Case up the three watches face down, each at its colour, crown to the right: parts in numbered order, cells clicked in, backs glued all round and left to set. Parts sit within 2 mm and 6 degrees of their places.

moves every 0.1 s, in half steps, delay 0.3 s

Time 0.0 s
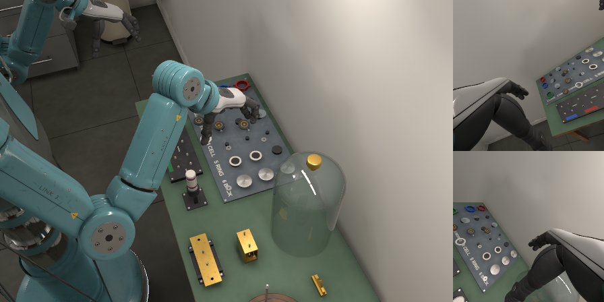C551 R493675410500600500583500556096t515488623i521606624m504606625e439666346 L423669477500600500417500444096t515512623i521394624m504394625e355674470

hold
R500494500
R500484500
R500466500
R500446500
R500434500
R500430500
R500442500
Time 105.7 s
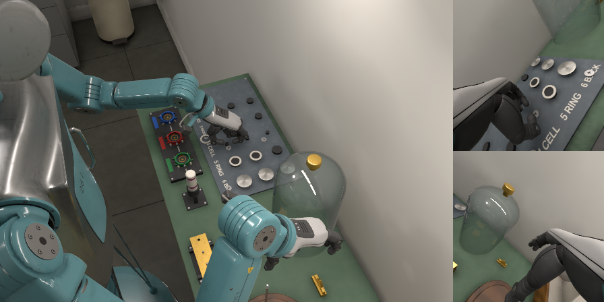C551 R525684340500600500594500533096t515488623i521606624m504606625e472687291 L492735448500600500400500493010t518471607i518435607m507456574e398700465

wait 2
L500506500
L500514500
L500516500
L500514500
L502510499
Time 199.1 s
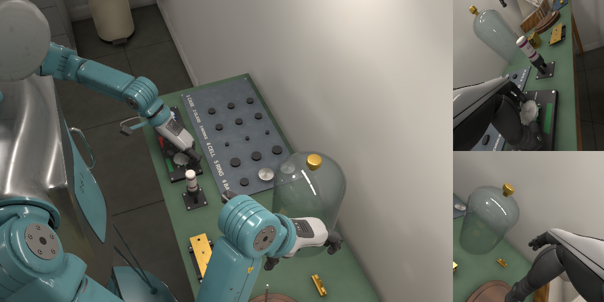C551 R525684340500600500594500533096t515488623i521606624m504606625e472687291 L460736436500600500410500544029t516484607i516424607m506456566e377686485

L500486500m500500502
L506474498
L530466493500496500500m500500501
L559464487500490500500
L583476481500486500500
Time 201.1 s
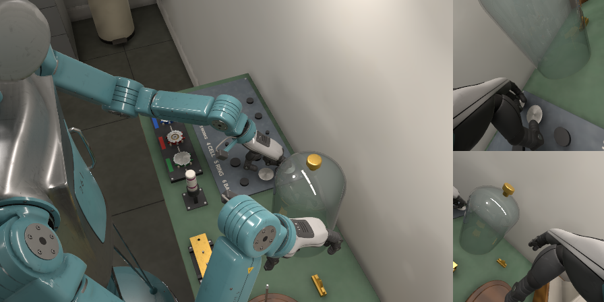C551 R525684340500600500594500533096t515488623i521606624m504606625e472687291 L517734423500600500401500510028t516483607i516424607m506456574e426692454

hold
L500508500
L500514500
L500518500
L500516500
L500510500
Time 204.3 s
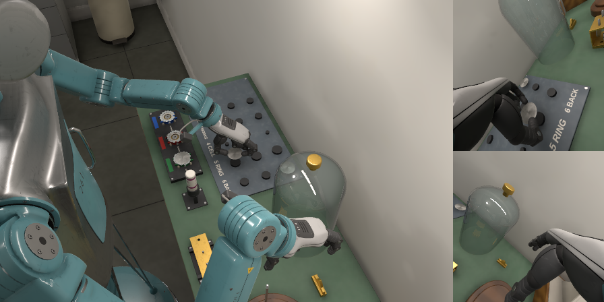C551 R525684340500600500594500533096t515488623i521606624m504606625e472687291 L494729435501600500401501510021t517478606i517429608m506455566e408696467

L403502552
L403502552
L409504547
L424506540e425428541
L454516523
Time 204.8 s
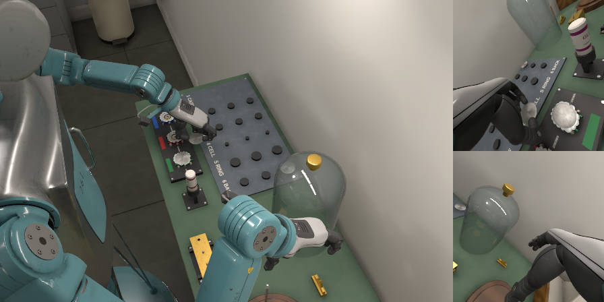C551 R525684340500600500594500533096t515488623i521606624m504606625e472687291 L467729449501600500401501510021t517478606i517429608m506455566e380689481

L482524510
L495518504
hold
hold
hold
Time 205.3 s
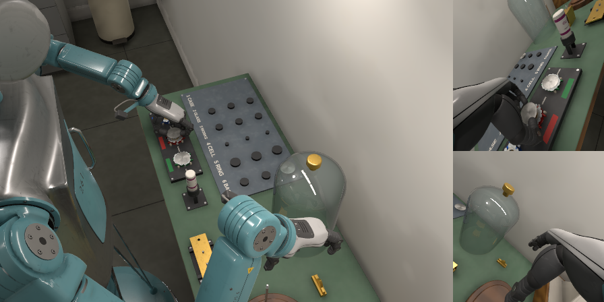C551 R525684340500600500594500533096t515488623i521606624m504606625e472687291 L453732456500600500401500510021t517478606i517429608m506455566e363677489

hold
L502506499
L502512499
L500512500
L500510500
L500508500
L500506500
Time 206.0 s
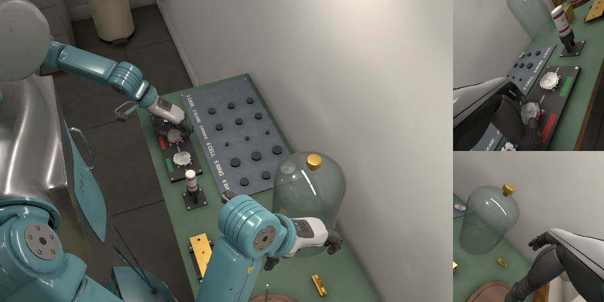C551 R525684340500600500594500533096t515488623i521606624m504606625e472687291 L453734456500600500401500511021t517478606i517429608m506455566e363677488

L500504500
L500506500t500498499i500503499
Lt500499500i500501500
Lt500501500i500499500
Lt500502500
Lt500503500i500498500
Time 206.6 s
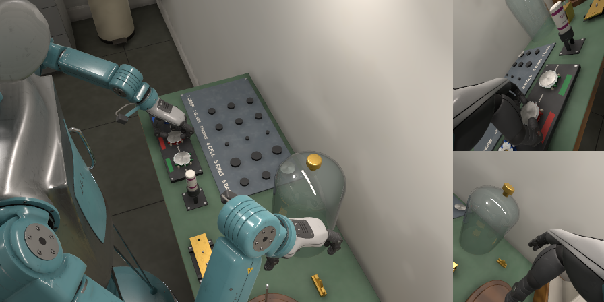C551 R525684340500600500594500533096t515488623i521606624m504606625e472687291 L453735456501600500401501510021t517478606i517429607m506455566e363678488

Lt499503501i499497501
Lt498504501i499495501
Lt498504501
Lt499505501i500498500
Lt501502500m500500502
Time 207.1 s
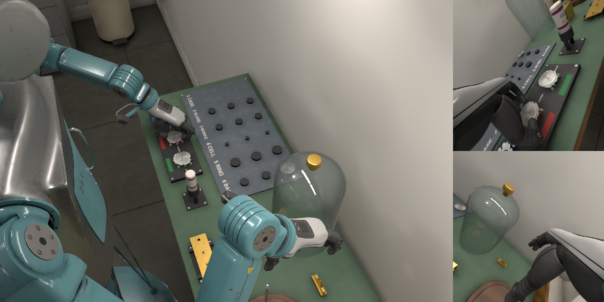C551 R525684340500600500594500533096t515488623i521606624m504606625e472687291 L454736456500600500401500510024t517480606i517427607m506455566e363678488

Lm500501503
Lt501500500
hold
L500498500t501500500
L500486500
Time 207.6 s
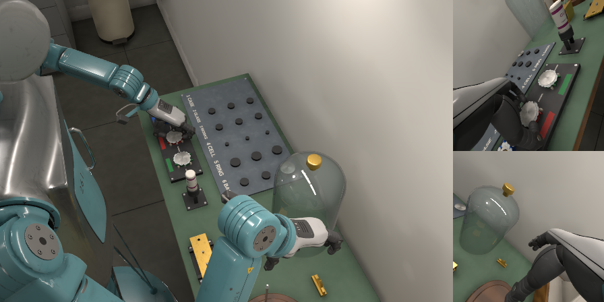C551 R525684340500600500594500533096t515488623i521606624m504606625e472687291 L453736456500600500401500510029t515484607i516424608m506456568e363678488

L506474498t501499500m500500501
L531466490500502500500t500499500m500500503
L560466479500506500500m500500504
L584478469500510500500
L594492466500512500500m500500502
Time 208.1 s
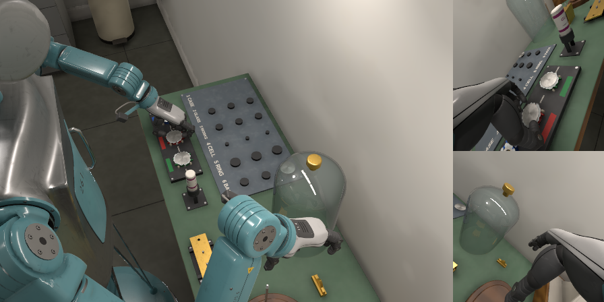C551 R525684340500600500594500533096t515488623i521606624m504606625e472687291 L454733456500600500401500510028t517483607i516424608m506456569e364678489

L600498464500514500500
L600498464500514500500m500500501
L600498464500514500500
L600500464499514498500
L601500465500512497500
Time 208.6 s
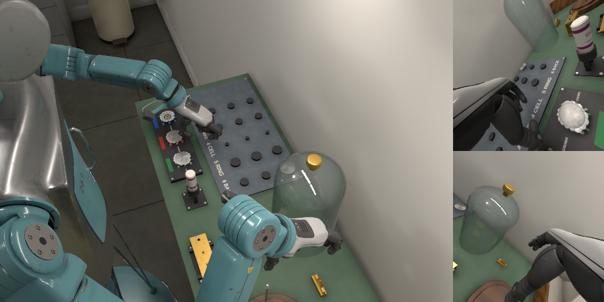C551 R525684340500600500594500533096t515488623i521606624m504606625e472687291 L475729448500600500402500520028t516483607i516424608m506456573e386688483

L600500464500512497500
L600500464500514500500
L600500464500514500500
L598498465500512497500
L594502466500512497500
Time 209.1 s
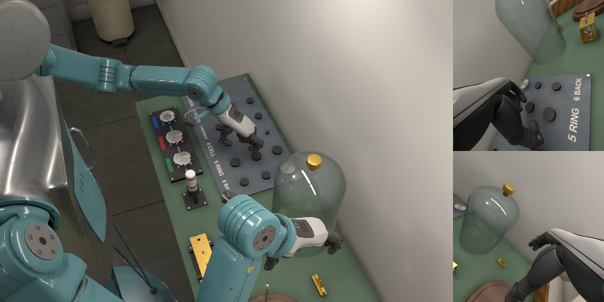C551 R525684340500600500594500533096t515488623i521606624m504606625e472687291 L503728438500600500405500532028t516483607i516424608m506456574e413690472

L576512473499510498500
L554522484
L528530493500502497500
L509530498
L498520501
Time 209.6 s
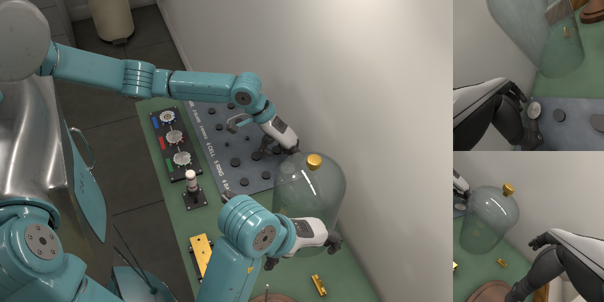C551 R525684340500600500594500533096t515488623i521606624m504606625e472687291 L528729429499600499410500543028t516483607i516424608m506456574e437681456

L498506501
hold
hold
hold
L500508500
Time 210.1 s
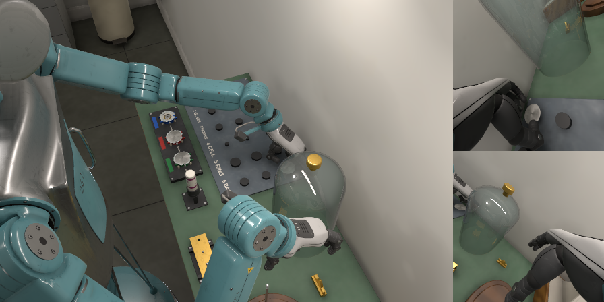C551 R525684340500600500594500533096t515488623i521606624m504606625e472687291 L531735428500600500410501544028t516483607i516424608m506456574e440680452

L500514500
L500516500
L500514500
L500510500
hold
hold
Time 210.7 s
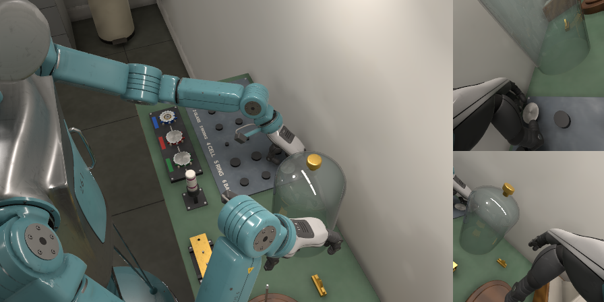C551 R525684340500600500594500533096t515488623i521606624m504606625e472687291 L531737428500600500410501544028t516483607i516424608m506456574e440680451

Lt500497500i500503500
Lt500495500i500505500
hold
L500500500i501505500
Lt500501499i500501499
Lt500499499i500503499m500500498
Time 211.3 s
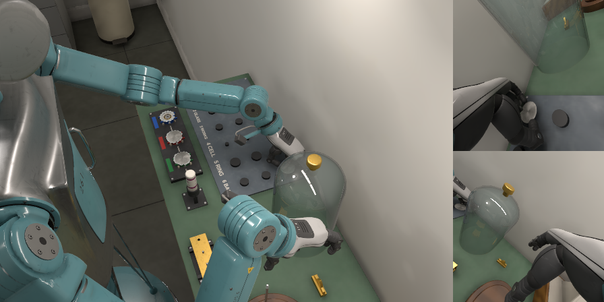C551 R525684340500600500594500533096t515488623i521606624m504606625e472687291 L531738428500600500410501544024t516480607i516426608m506456574e440680451

Lm500500497
Lt500497499m500500497
Lt501496499i501504499m500500497
Lm500500497
Lm500500497
L500500500m500500497
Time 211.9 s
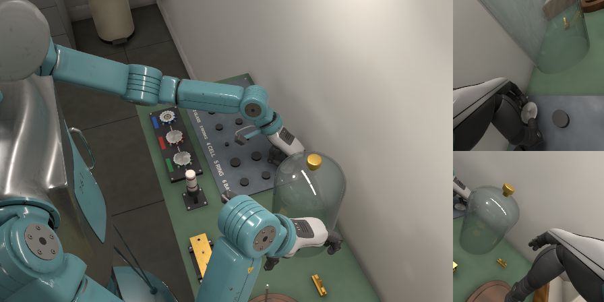C551 R525684340500600500594500533096t515488623i521606624m504606625e472687291 L531738428501600500410501544021t516479606i517429607m506456571e440680451

L500494500
L500484500
L494466502
L482452510
L451462528501498502500
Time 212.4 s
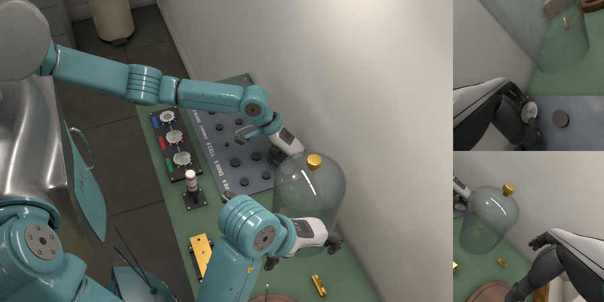C551 R525684340500600500594500533096t515488623i521606624m504606625e472687291 L531738428500600500410501544021t517478606i517429607m506456567e440680451

L419480546
L404496556498498501500
L401500556498498501500
L401502556498498501500
L401500556498498501500
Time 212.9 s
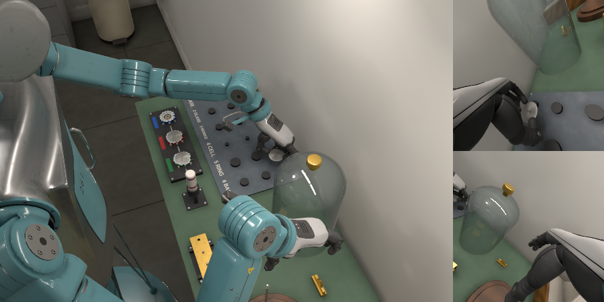C551 R525684340500600500594500533096t515488623i521606624m504606625e472687291 L521729434500600500410500543021t517478606i517429607m506456567e431684462

L401500556500498500500
L401502556500498500500
L402502558500498503500e400470555
L402500558500498503500
L401500556498496501500
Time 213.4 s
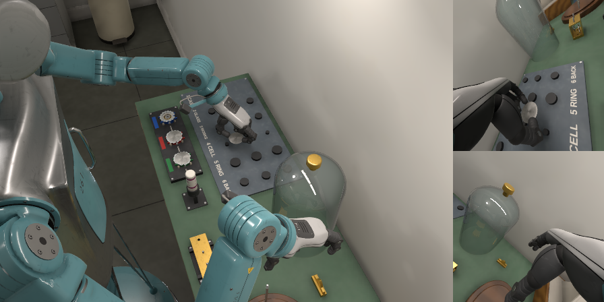C551 R525684340500600500594500533096t515488623i521606624m504606625e472687291 L495729449501600500409501541021t517478606i517429607m506456567e404688479

L401502556
L404502556
L405502555501498502500
L412502550
L424506543500498500500
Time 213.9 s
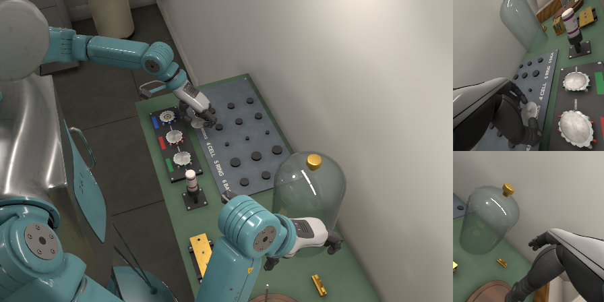C551 R525684340500600500594500533096t515488623i521606624m504606625e472687291 L468729464500600500408501539021t517478606i517429607m506456567e377676492

L452516527
L479524512
L495518504
hold
hold
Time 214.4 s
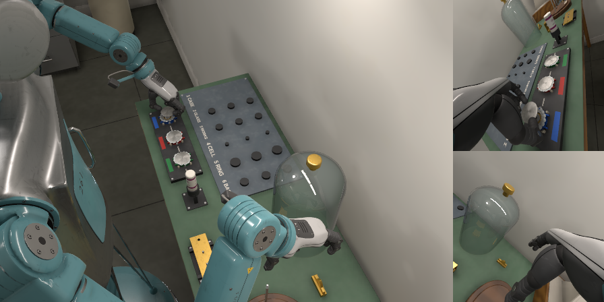C551 R525684340500600500594500533096t515488623i521606624m504606625e472687291 L447730476501600500407501537021t517478606i517429607m506456567e362651500

L500500500
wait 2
L500506500503500500500
L500512500504500499500
L500512500
L498510501502500499500
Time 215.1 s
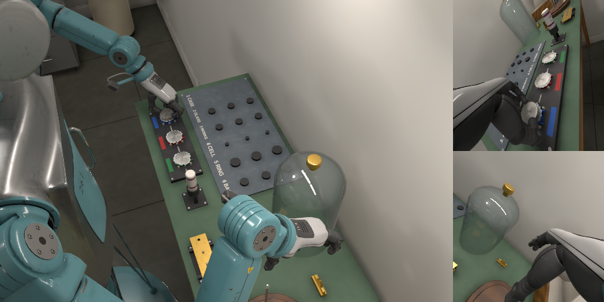C551 R525684340500600500594500533096t515488623i521606624m504606625e472687291 L446733476500600500407500537021t517478606i517429607m506456567e362652500

L500508503
hold
L500504500
Lt499498500i500503499m500500499
Lt500499500i500501500
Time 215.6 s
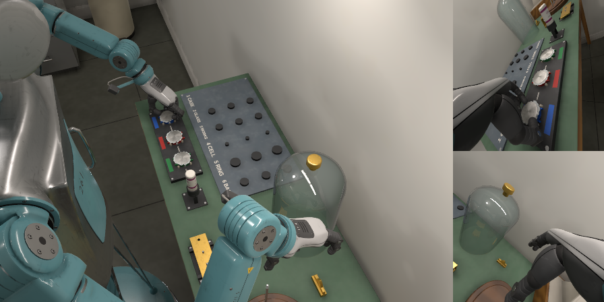C551 R525684340500600500594500533096t515488623i521606624m504606625e472687291 L446735477501600502407500537021t517478606i517429607m506456567e361655499

Lt500501500i500499500m500500501
Lt500502500i500498500m500500501
Lt500503500i500498500
Lt499503500i500497500
Lt500503500i500497500
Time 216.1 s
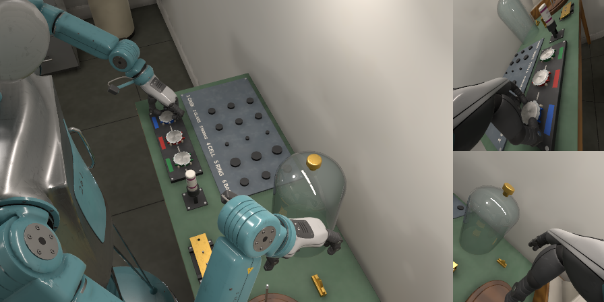C551 R525684340500600500594500533096t515488623i521606624m504606625e472687291 L446735477501600502407500537021t517479606i517428607m506456566e361655499

Lm500500501
Lt500501500i499499500m500500504
Lm500500506
Lt499500500m500500505
Lm500500503
Lm500500502
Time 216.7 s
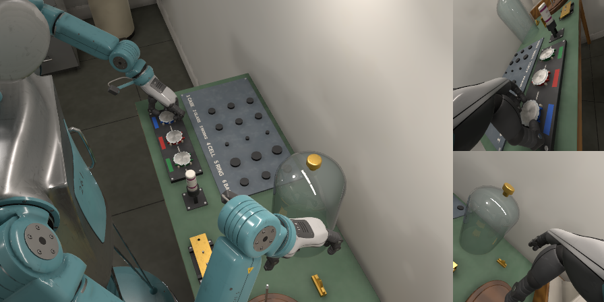C551 R525684340500600500594500533096t515488623i521606624m504606625e472687291 L446736477501600502407500537028t517483606i517424607m506456568e361655499

L500498500t499503502i499497502
L500486500t499508509i499491510
L500468503500498500500t500506509i499495508
L498442517500490500500t500505506i500495506
L496422529498480501500t500505508i500493510
L496414539496472501500t501512509i500490509e541340512
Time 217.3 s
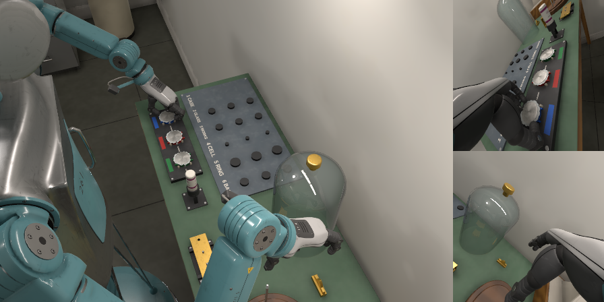C551 R525684340500600500594500533096t515488623i521606624m504606625e472687291 L446735477501600502407500537033t516486610i515420611m506457574e361654499

L495418544496468501500t500516507i500487506e519362495
L494436539497472500500t499516502i501489501e501412486
L495462525498482501500t501510500i501489499
L497484513498490501500t499506499
Li500497499
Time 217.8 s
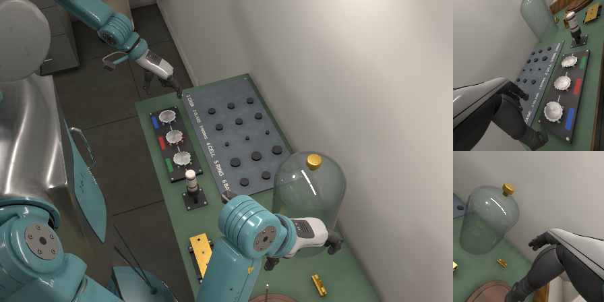C551 R525684340500600500594500533096t515488623i521606624m504606625e472687291 L446715485501600501402500519055t516501624i515405625m506457574e367622502

L500500500
Lt500501500
L500500500
hold
hold
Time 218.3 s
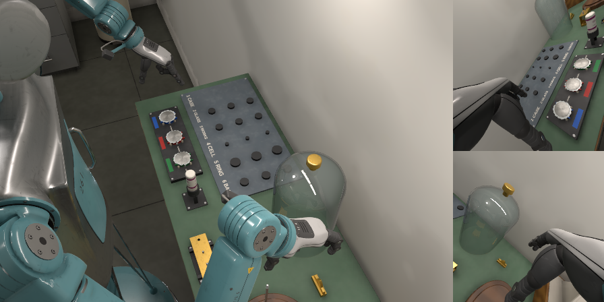C551 R525684340500600500594500533096t515488623i521606624m504606625e472687291 L445710488500600500400500510071t515512623i516395624m506457574e367615501

hold
hold
hold
hold
hold
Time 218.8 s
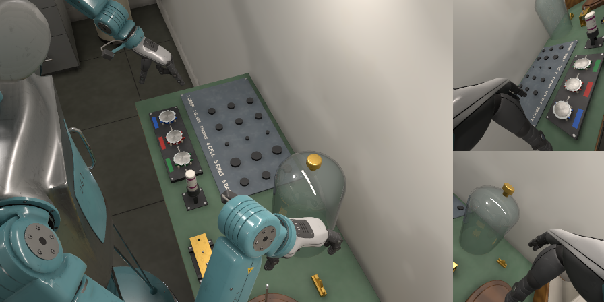C551 R525684340500600500594500533096t515488623i521606624m504606625e472687291 L445710488500600500400500510072t515512623i516394624m506457574e367615501

hold
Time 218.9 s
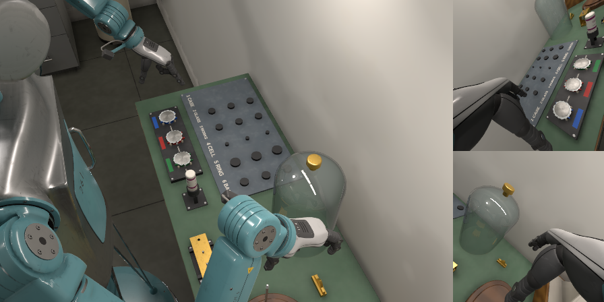C551 R525684340500600500594500533096t515488623i521606624m504606625e472687291 L445710488500600500400500510072t515512623i516394624m506457574e367615501

hold
hold
hold
hold
hold
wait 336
done
